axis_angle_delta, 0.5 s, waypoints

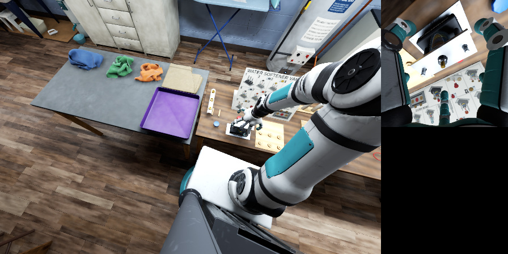R 445 25 943, 12 2 -99, 98 18 12, 141, tips 0 -77 147, 76 -24 147, 46 64 147, -47 64 147, -76 -24 147. Base. Camera -3 209 1674, 37 15 -92, 38 -93 0

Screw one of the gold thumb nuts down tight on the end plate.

position: 0.7 -5.4 4.1; rotation: -0.23 -0.46 0.86 19.4; gripper: 10.9; thumb: 0.0 1.1 0.0; index: -1.9 0.6 0.0; middle: -1.3 -1.7 0.0; ring: 1.2 -1.6 0.0; little: 2.0 0.6 0.0
base: 0.0 0.0 0.0
